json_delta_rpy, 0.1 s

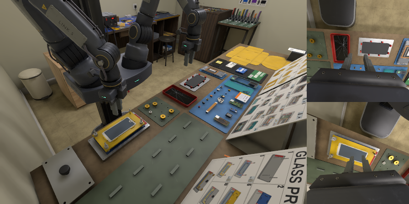R 352 -180 125, 0 -1 -100, -44 90 0, 23. L 349 301 172, 0 0 -100, 1 100 0, 35. Base. Camera 755 -377 533, -54 54 -65, 70 72 1

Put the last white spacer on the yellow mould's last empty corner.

{"right": {"position": {"x": 3.6, "y": 26.7, "z": 0.0}}, "left": {"position": {"x": 0.2, "y": 0.3, "z": -0.2}}}
